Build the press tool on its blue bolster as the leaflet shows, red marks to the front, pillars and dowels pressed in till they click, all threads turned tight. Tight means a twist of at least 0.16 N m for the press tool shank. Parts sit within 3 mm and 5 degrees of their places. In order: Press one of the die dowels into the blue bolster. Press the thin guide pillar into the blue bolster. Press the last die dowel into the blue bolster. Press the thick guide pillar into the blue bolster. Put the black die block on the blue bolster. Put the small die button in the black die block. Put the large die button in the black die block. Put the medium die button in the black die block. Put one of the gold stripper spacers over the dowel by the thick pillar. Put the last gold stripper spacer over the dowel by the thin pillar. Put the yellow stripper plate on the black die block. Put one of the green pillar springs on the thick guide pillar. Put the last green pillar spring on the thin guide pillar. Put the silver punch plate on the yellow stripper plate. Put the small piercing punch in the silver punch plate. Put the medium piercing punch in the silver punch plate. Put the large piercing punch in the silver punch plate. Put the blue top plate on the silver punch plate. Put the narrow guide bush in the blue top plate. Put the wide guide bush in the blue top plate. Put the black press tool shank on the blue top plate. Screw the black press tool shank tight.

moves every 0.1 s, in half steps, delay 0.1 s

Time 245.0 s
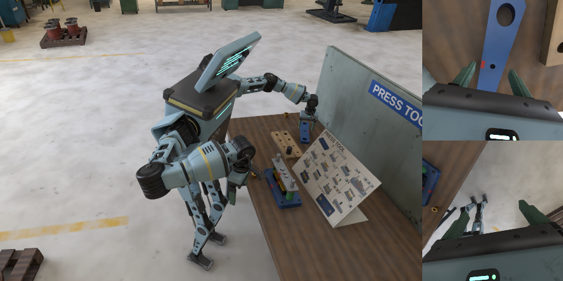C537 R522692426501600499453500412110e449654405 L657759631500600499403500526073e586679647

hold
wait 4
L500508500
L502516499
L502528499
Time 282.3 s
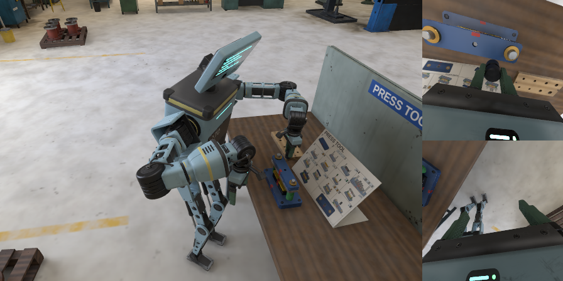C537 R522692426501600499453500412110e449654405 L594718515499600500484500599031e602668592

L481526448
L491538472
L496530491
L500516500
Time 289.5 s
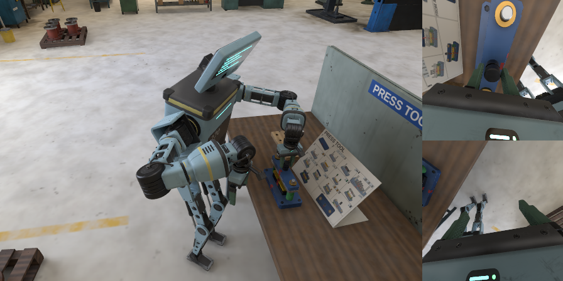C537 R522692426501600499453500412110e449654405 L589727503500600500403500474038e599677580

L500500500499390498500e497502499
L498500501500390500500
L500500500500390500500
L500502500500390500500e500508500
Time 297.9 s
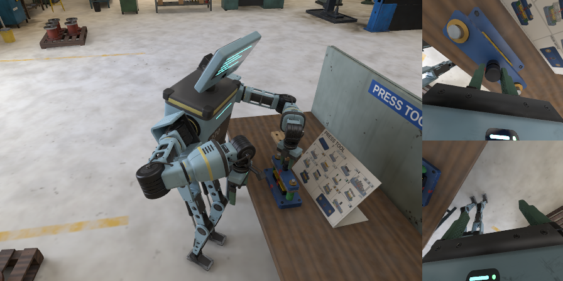C537 R522692426501600499453500412110e449654405 L589727503500600500569500427031e598681579

hold
L498500501500508500500
L498500501500528500494e502492503
L498500501500556500500
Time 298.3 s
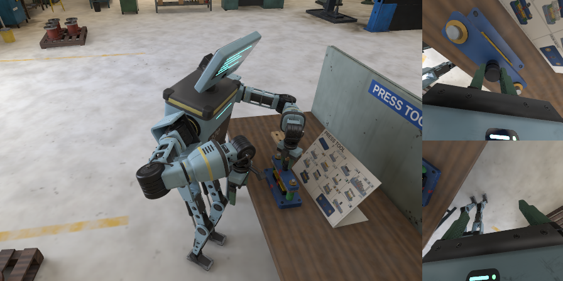C537 R522692426501600499453500412110e449654405 L589727503500600500565500424031e598681579

L498500501500582500500
L499502503501600502500
L499502503501608502500e501490502
L499502503501610502500
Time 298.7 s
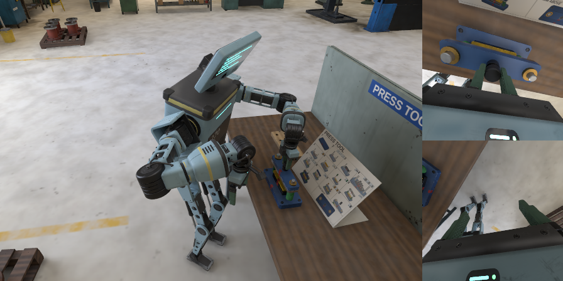C537 R522692426501600499453500412110e449654405 L589727503500600500509500400031e599680579

L498502501501608502500
L498502501503608501500
L499502503503608501500
L499502503503608501500e502488499
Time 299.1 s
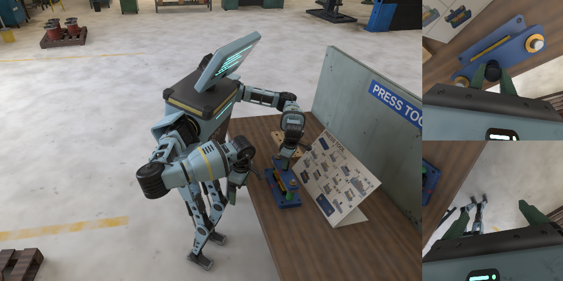C537 R522692426501600499453500412110e449654405 L589727503500600499435500424031e599678580

L499502503503608501500
L499502503503608501500
L498502501502608499500
L498500501502608499500
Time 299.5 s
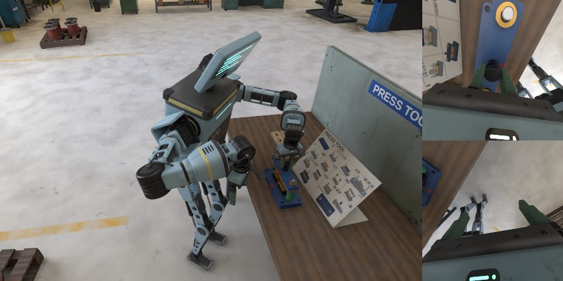C537 R522692426501600499453500412110e449654405 L589728503500600499400500492031e599677580

L498502501502608499500e501490497
L498502501502608499500
L499502503502608499500
L499502503502608499500
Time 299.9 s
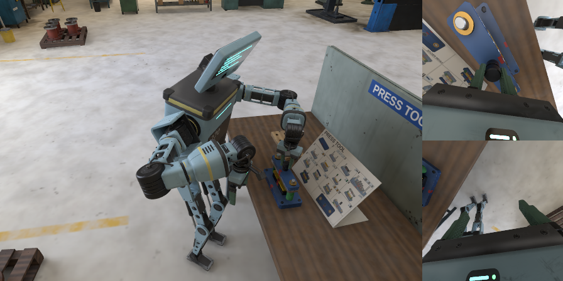C537 R522692426501600499453500412110e449654405 L589728503500600499425500566031e599675580

L498502501502608499500
L498502501502608499500e499490498
L498502501502608499500
L498502501502608499500
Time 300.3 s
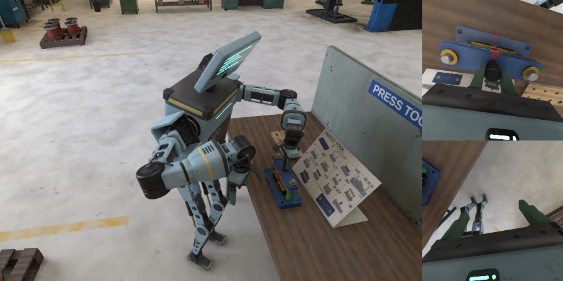C537 R522692426501600499453500412110e449654405 L589728503499600499494501600031e599675580

L498502501500608500500
L499502503500600500500
L499502503500580500500
L498500501500554500500e502492499
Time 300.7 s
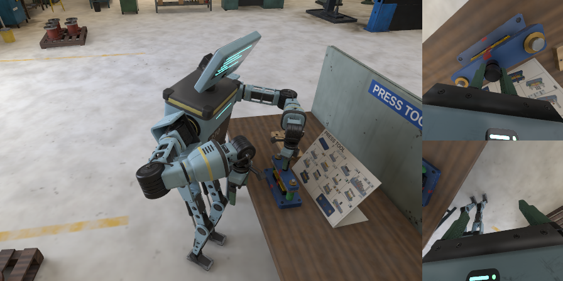C537 R522692426501600499453500412110e449654405 L589728503499600499563501577031e599674580

L498500501500526500500
L498500501500508500500
hold
hold
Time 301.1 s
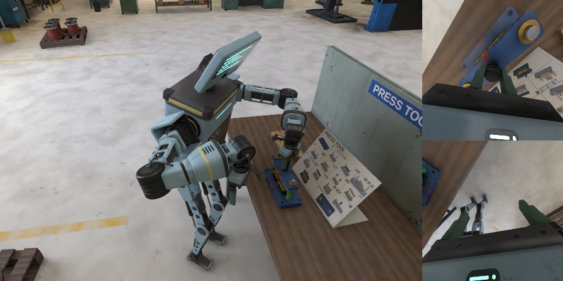C537 R522692426501600499453500412110e449654405 L589728503499600499576501565031e600673580

L499500503500500500510
L499500503500500500507
L500500500
hold
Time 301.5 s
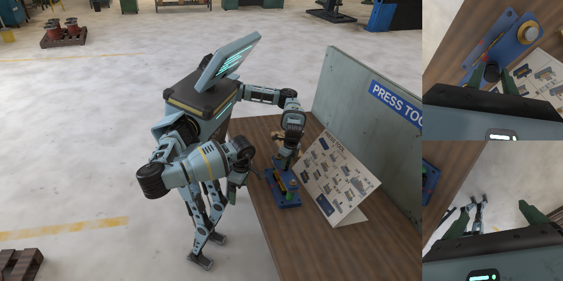C537 R522692426501600499453500412110e449654405 L589728503499600500576501565038e600673580

L501500497500490500500
L500500500500470500500
L500500500500446500500
L500500500500420500500
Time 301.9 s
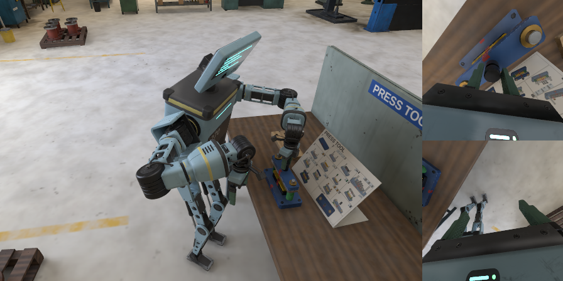C537 R522692426501600499453500412110e449654405 L589728503499600499566501575038e600674580

L500500500500400500500
L500500500500394500500e500500500
L500500500500392500500
L500500500499392498500
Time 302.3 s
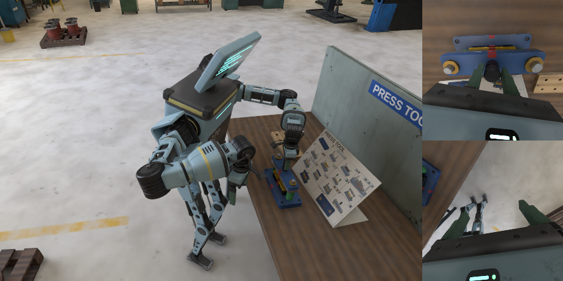C537 R522692426501600499453500412110e449654405 L589728503500600499500501600038e599675580

L500502500500392500500
L500500500500392500500e499500498
L500500500500394500500
L500500500500394500500
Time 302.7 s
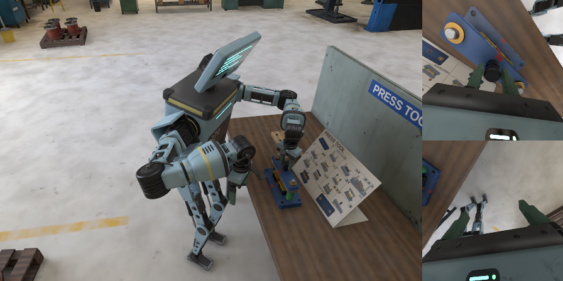C537 R522692426501600499453500412110e449654405 L589728503500600499428501570038e599675580

L500502500500392500500
L500500500500392500500e501502497
L500500500500392500500
L500500500500392500500
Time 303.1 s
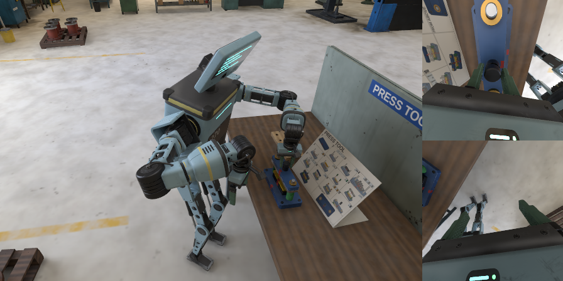C537 R522692426501600499453500412110e449654405 L589728503500600500400500498038e599676580

L500500500500392500500
L500500500499392498500e500502500
L500500500499392498500
L500500500500394500500
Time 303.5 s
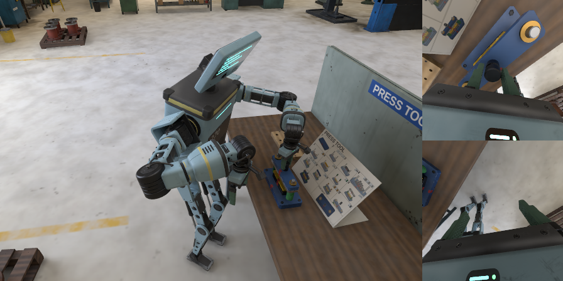C537 R522692426501600499453500412110e449654405 L589728503501600500431501427038e599678580

L500500500500394500500
L500500500500392500500e498502501
L500500500498392501500
L500500500499392498500
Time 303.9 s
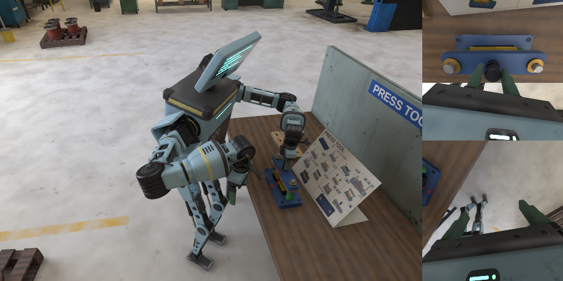C537 R522692426501600499453500412110e449654405 L589728503500600501503501400038e599679579

L498502501500400500500
L500500500500422500500
L500500500500446500500e501498502
L500500500500474500500
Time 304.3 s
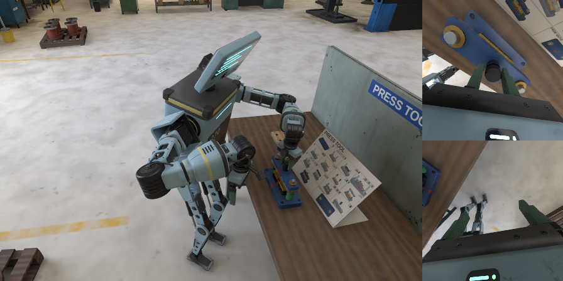C537 R522692426501600499453500412110e449654405 L589728503500600501563501422038e598681579

hold
hold
L500500500500500500489
hold
hold
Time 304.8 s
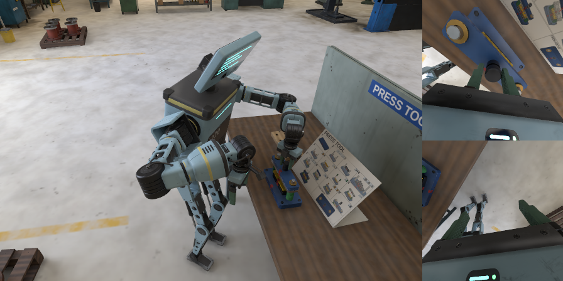C537 R522692426501600499453500412110e449654405 L589728503499600500568501427037e599680579

L498500501500500500493
L498500501500508500500
L498500501500530500500
L498500501500556500504
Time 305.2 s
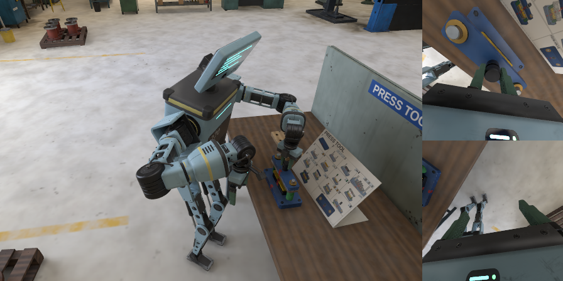C537 R522692426501600499453500412110e449654405 L589728503500600500567500426031e599680579

L498500501500582500500
L498500501500600500500
L498500501500608500500
L498500501500610500500e501488502
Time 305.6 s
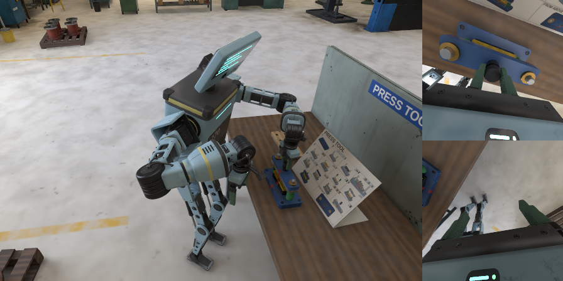C537 R522692426501600499453500412110e449654405 L589728503500600500519500402031e599680579

L498500501500610500500
L499500503502610499500
L499500503503610501500
L499500503503610501500
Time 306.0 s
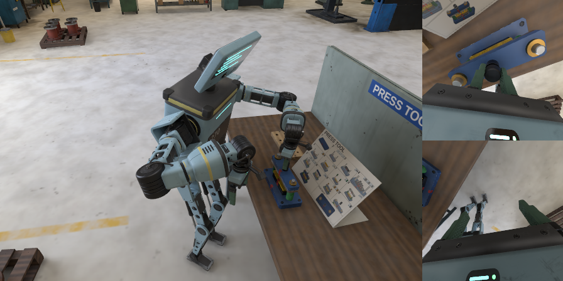C537 R522692426501600499453500412110e449654405 L589728503500600500443500418031e599678580

L499500503502610499500e502488499
L499500503502608499500
L499500503502608499500
L499500503502608499500
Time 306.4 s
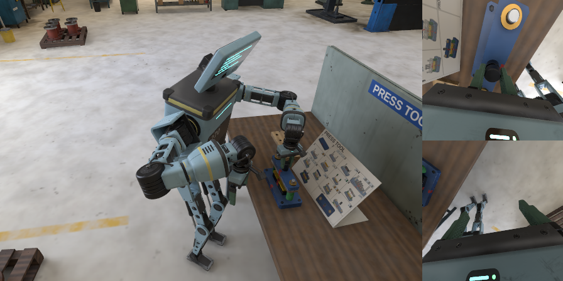C537 R522692426501600499453500412110e449654405 L589728503500600499401500483031e599677580

L499500503502610499500
L499500503502610499500e502488499
L499500503502608499500
L499500503502608499500
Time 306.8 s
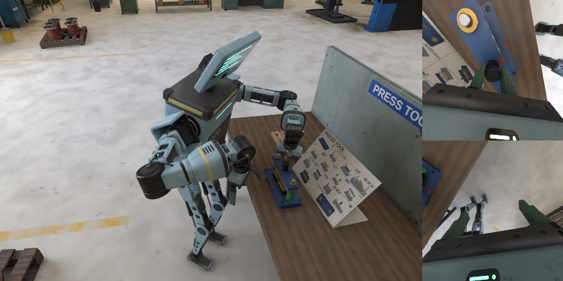C537 R522692426501600499453500412110e449654405 L589728503500600499419500558031e599676580

L499500503502610499500
L499500503502610499500
L499500503502608499500e500490500
L499500503502608499500
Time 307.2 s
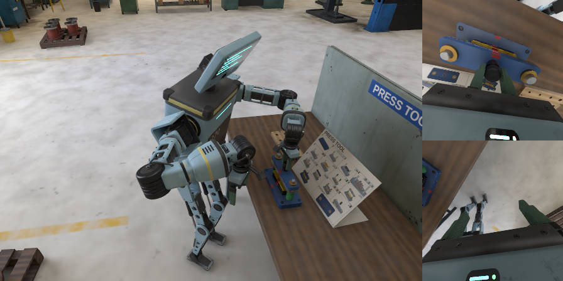C537 R522692426501600499453500412110e449654405 L589728503499600499485501599031e599675580

L499500503502610499500
L499500503500600500500
L499500503500580500500
L499500503500556500500
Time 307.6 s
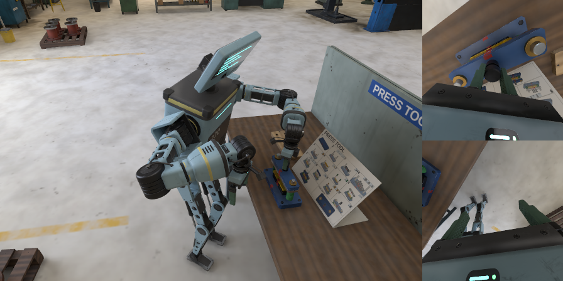C537 R522692426501600499453500412110e449654405 L589728503499600499558501582031e599674580

L499500503500528500500
hold
hold
L498500501500500500510
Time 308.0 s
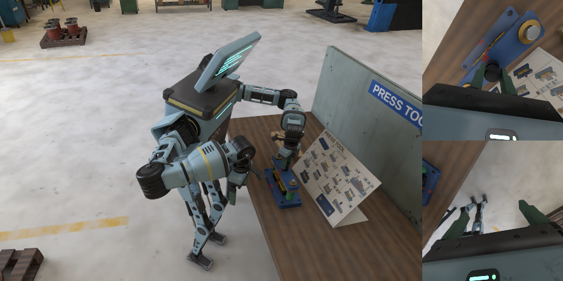C537 R522692426501600499453500412110e449654405 L589728503499600499576501565031e599674580

L498500501500500500507
hold
L500500500500482500500e500492500
L502500499500460500500
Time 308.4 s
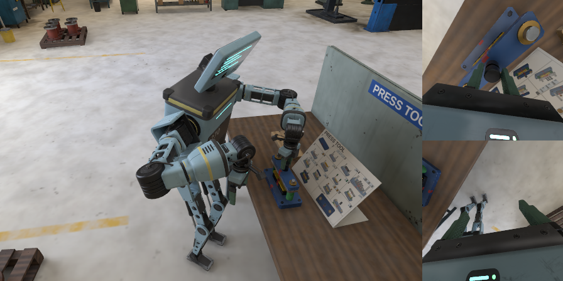C537 R522692426501600499453500412110e449654405 L589728503499600499576501565038e599674580

L502500499500432500500
L500502500500408500500
L500500500500394500500
L500500500500392500500e500500500
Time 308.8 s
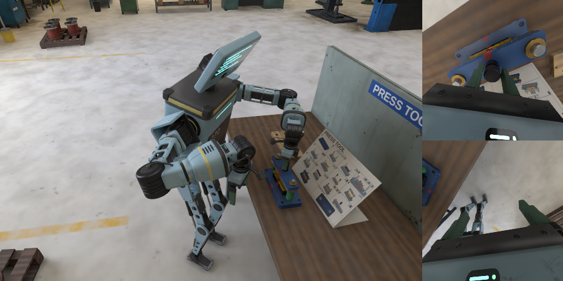C537 R522692426501600499453500412110e449654405 L589728503499600499539501592038e599674580

L500500500500392500500
L500498500499392498500
L500500500500392500500
L500500500500394500500e501500497
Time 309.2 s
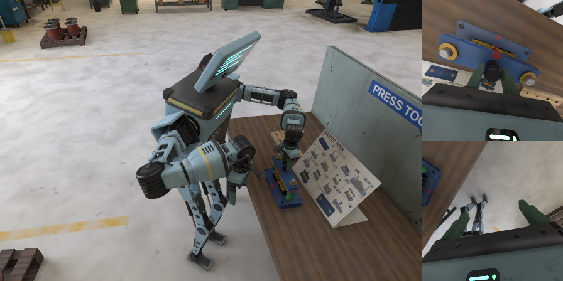C537 R522692426501600499453500412110e449654405 L589728503500600499461501592038e599675580

L500500500500392500500
L500500500500392500500
L500498500500392500500
L500500500500392500500e499502498
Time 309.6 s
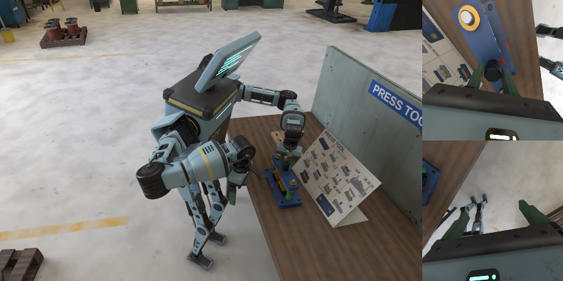C537 R522692426501600499453500412110e449654405 L589728503500600499407501537038e599676580

L500500500500392500500
L500500500500394500500
L500502500500394500500
L500500500499392498500e500502500
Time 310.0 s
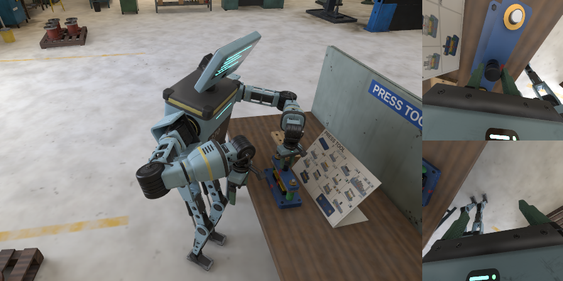C537 R522692426501600499453500412110e449654405 L589728503500600500408500460038e599677580

L500500500499392498500
L500500500500392500500
L500500500500392500500
L500500500500392500500e500504500
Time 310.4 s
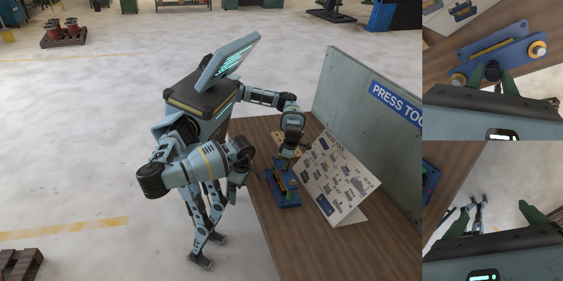C537 R522692426501600499453500412110e449654405 L589728503500600500464500407038e599679579

L500500500498392501500
L500500500499394498500
L500500500499410498500
L500500500500434500500
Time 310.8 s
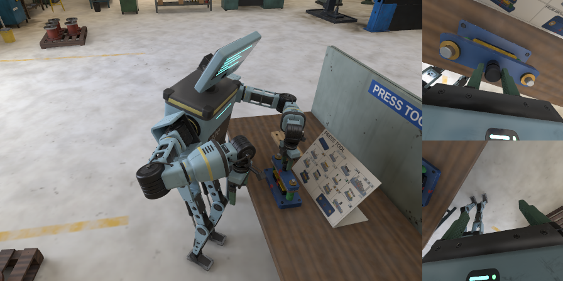C537 R522692426501600499453500412110e449654405 L589728503500600500541500409038e599680579

L500500500500462500500e501498502
L500500500500484500500
L500500500
L500500500500500500488
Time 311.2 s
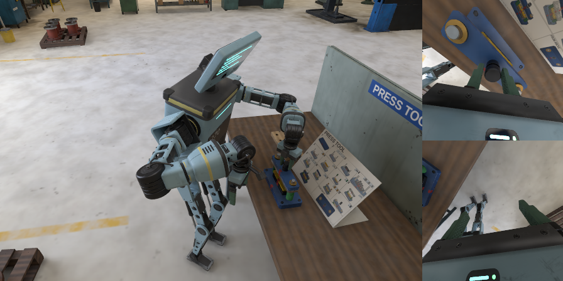C537 R522692426501600499453500412110e449654405 L589728503500600500568500427038e599681579

hold
hold
L498500501
L498500501500502500500
L498500501500518500492
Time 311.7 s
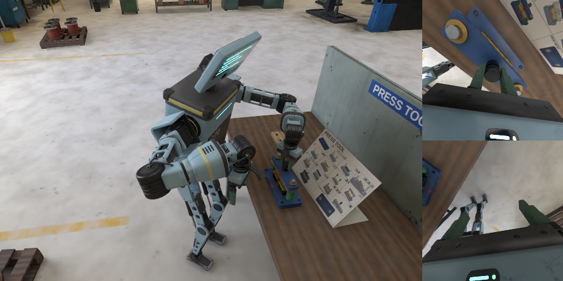C537 R522692426501600499453500412110e449654405 L589728503500600500568500427032e599681579

L498500501500542500500
L498500501500570500500
L498500501501594502500
L498500501501606502500e500488500
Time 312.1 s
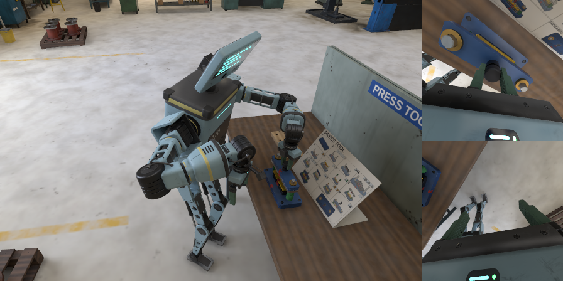C537 R522692426501600499453500412110e449654405 L589728503500600500545500411031e599680579

L498500501501608502500
L498500501503608501500
L498500501503608501500
L499500503503608501500
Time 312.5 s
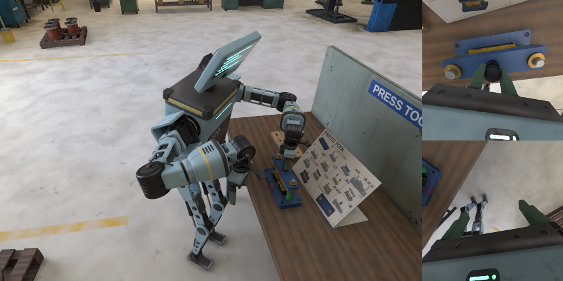C537 R522692426501600499453500412110e449654405 L589728503500600500469500405031e599679580

L499500503503608501500e502488499
L499500503503608501500
L499500503502608499500
L499500503502608499500
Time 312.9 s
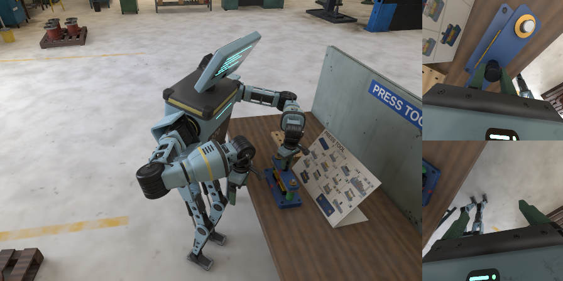C537 R522692426501600499453500412110e449654405 L589728503500600499411500455031e599677580

L499500503502608499500e501490497
L499500503502608499500
L499500503502608499500
L499500503502608499500
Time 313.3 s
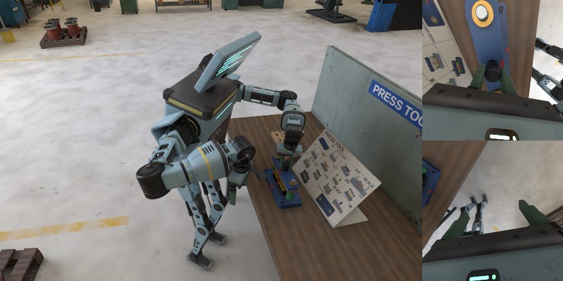C537 R522692426501600499453500412110e449654405 L589728503500600499405500533031e599676580

L499500503502608499500e501490497
L499500503501608497500
L499500503501608497500
L499500503501608497500
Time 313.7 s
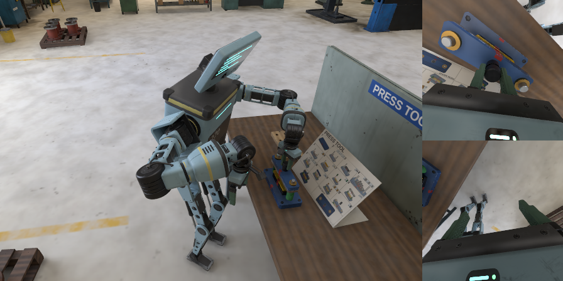C537 R522692426501600499453500412110e449654405 L589728503499600499457501590031e599675580

L501500502501608497500
L501500502502608499500e500490500
L499500503500606500500
L499500503500590500500
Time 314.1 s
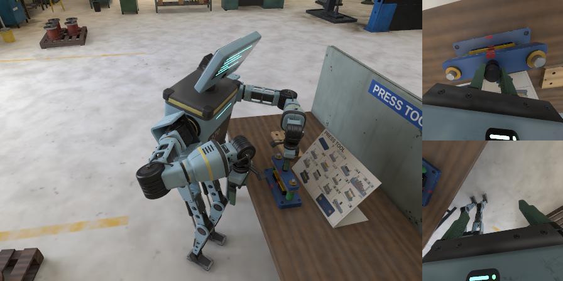C537 R522692426501600499453500412110e449654405 L589728503499600499534501594031e599674580

L499500503500568500500
L499500503500540500500
hold
hold
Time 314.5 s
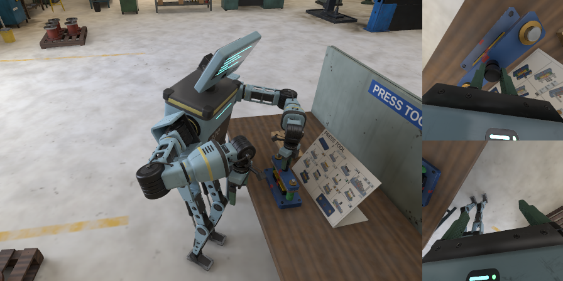C537 R522692426501600499453500412110e449654405 L589728503499600500576501565031e599674580

L500500500500500500500
hold
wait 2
L500500500500500500510
L500500500500500500507
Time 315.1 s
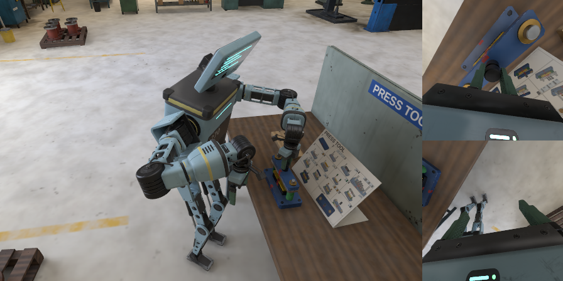C537 R522692426501600499453500412110e449654405 L589728503499600500577501564031e599674580

hold
L500500500500484500500
L500500500500462500500
L501500502500436500500
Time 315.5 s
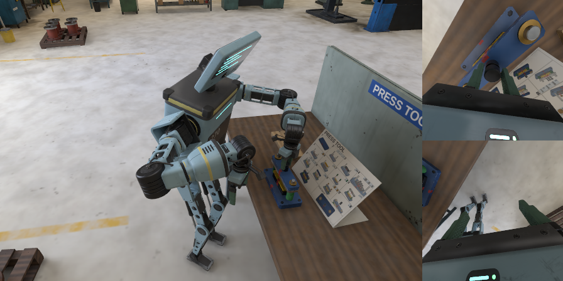C537 R522692426501600499453500412110e449654405 L589728503499600500574501567038e599674580

L501500502499412498500
L500500500499398498500e500500500
L500500500500394500500
L500498500500392500500
